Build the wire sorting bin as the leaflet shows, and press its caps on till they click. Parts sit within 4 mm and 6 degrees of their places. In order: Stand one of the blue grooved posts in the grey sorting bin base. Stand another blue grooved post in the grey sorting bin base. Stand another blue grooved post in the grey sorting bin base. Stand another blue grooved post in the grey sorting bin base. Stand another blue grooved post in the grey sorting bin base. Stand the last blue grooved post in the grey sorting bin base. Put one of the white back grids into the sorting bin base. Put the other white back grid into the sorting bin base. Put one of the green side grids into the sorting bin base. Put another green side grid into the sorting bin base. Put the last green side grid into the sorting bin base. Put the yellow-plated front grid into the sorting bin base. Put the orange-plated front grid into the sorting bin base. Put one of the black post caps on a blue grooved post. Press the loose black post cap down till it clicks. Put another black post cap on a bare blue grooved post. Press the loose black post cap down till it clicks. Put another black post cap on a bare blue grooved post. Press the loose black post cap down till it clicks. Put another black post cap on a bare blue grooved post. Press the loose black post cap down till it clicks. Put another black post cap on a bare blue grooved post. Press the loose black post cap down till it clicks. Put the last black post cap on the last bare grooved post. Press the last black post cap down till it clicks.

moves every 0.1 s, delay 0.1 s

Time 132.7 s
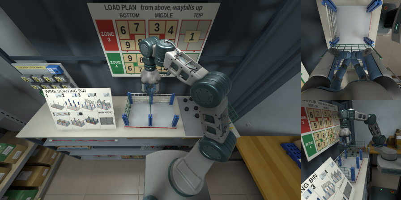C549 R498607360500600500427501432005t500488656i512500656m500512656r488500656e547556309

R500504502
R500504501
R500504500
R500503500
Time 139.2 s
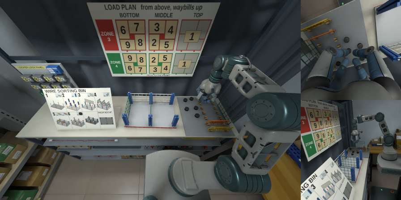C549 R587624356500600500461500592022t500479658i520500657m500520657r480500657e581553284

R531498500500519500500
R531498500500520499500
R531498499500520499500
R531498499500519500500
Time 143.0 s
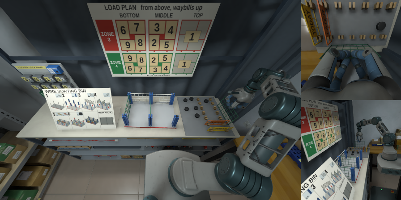C549 R642640354500600505572497569010t500486658i515500658m500514658r485500658e604563291

R500498500t500508495i488500493m500487493r512500493
R500488500498500500500t500513492i481500488m500479488r519500488
R499474501496500500500t500513492i480500487m500479486r519500487
R494460501i481500488m500480487r518500488e496497504
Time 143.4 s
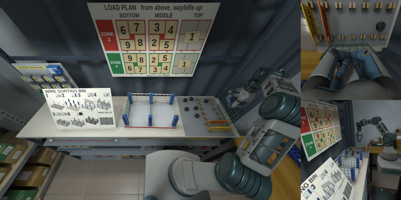C549 R642636354500600503572498569005t500488657i512500657m500512657r487500656e603562293

R487453501498500500500i482500489
R473456499t500511494r516500490
R459466501m500484491r511500494
R449476502
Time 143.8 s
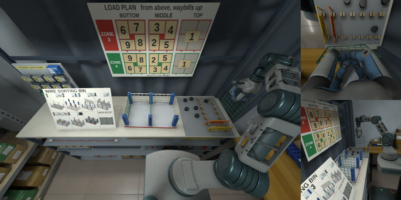C549 R636620355500600501572500569000t500492654i510500655m500509655r492500653e600560292

R446482501
R445485501499501500500m500484490
R445486501e481492492
R444487501e483495493
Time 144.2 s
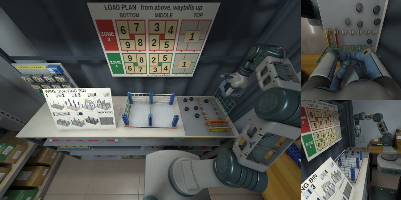C549 R611611355500600500572500569000t500492655i510500655m500509655r491500654e588553287

R445488501e482494495
R444490501e481493498
R444491502500501500500e481494499
R444492501e483495501
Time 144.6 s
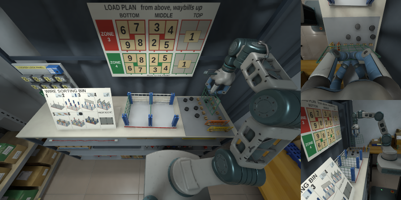C549 R591607356500600500573500569000t500492655i510500655m500509655r491500654e582550285

R444493501t500510495m501484490e484496504
R443495502e485495506
R443496502e485498509
R445496502t500510494i485501491m501484490r510501494
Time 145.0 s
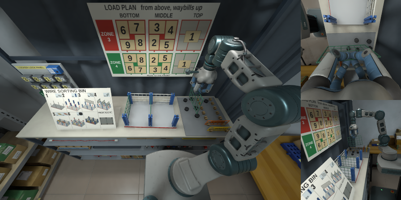C549 R564605357500600500573500568000t500492655i510500655m500509655r491500654e573548287

R448496501
R458497501500501500500
R471497501
R486497500
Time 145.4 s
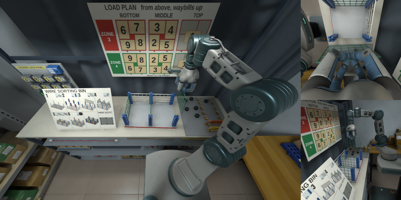C549 R545604358500600500574500568000t500492655i510500655m500509655r491500654e569548291

R496498500
hold
Ri485501491m501484490r510501495
Rt500510493i485501491m501484490r510501495
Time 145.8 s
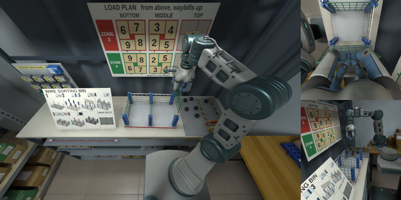C549 R542604358500600500574500567000t500492655i510500655m500509655r491500654e567547292

Ri485501491m501484490r510501495
Ri485501491m501484490r510501494
Ri485501491m501484490r510501495
Ri485501491m502484490r509501495
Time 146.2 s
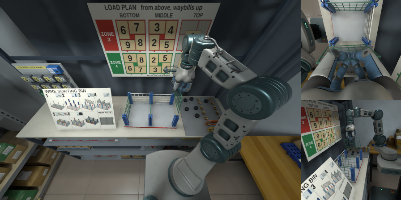C549 R542604358500600500574500567000t500492654i510500655m500509655r491500654e567547292

Ri485501491m502484490r509501495
Ri485501491m502484490r509501495
R500501500501500500500i485501491m502484490r509501495
R499502500503500500500i486501491m502484490r509501495
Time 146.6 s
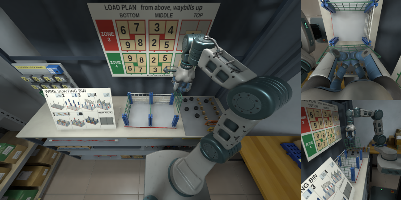C549 R542604358500600500574500567000t500492654i510500655m500509655r491500654e567547292

R500502499504500500500t501511494i486501491m502484490r509501495
R500501499504500500500i486501492m502484490r509502495
R500501499504500500500i486502492m502484490r509502495
R499502499504500500500i486502492m502484490r509502495
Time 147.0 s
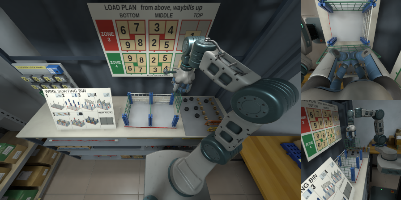C549 R542605358500600506574495567000t500492654i510500655m500510655r491500654e569547288

R499502500504500500500i486502491m502484490r509502495
R500501500504500500500t501511493i486502491m502484490r509502495
Rt501511493i486502491m502484490r509502495
Rt501511493i486502492m502484490r509502495
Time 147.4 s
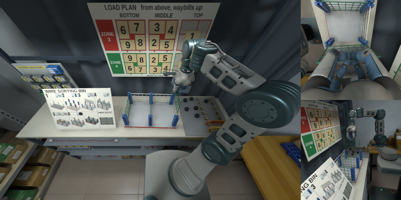C549 R541606358500599511574492567000t500492654i509500655m500510655r491500654e570547286

Rt501511493i486502492m502484490r509502495
Rt501511493i486502492m502484490r509502495
Rt501511493i486502491m502484490r509502495
Rt501511493i486502491m502484490r509502495
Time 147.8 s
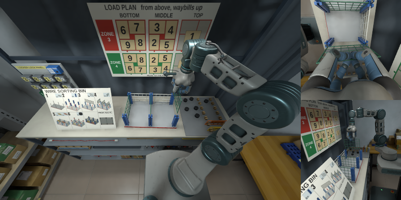C549 R541606358500599512574492567000t500492654i510500655m500510655r491500654e570547286

Rt501511493i486502491m502484490r508502495
Rt501511493i486502492m502483490r508502496
Rt501511493i486502492m502483490r508502496
Rt501511493i486502492m502483490r508502496
R500501499t501511493i486502492m502483490r509502496
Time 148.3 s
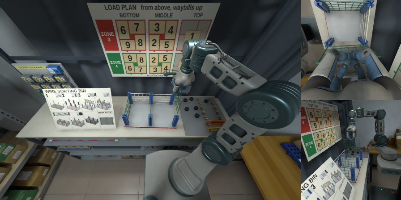C549 R541606358500599512574492567000t500492654i509500655m500510656r491500655e570547286

R500504499t501511493i486502492m502483490r508502496
R500508498500499500500i486502491m502483489r508502495
R500509498i486502491m502483489r508502495
R500508499i486502491m502483489r508503495
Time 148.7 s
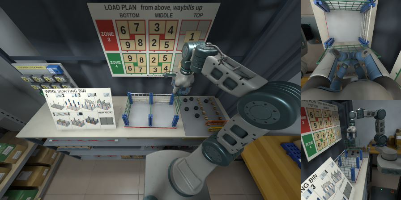C549 R541608357501599511573492568000t500492654i509500655m500510656r491500655e570547285

R500506502t501512493i486502492m502483490r508503496
R500505503t501512493i486502492m502483490r508503496
R500505503t501512493i486503492m502483490r508503496
R500504501t501512492i486503491m503483489r508503495
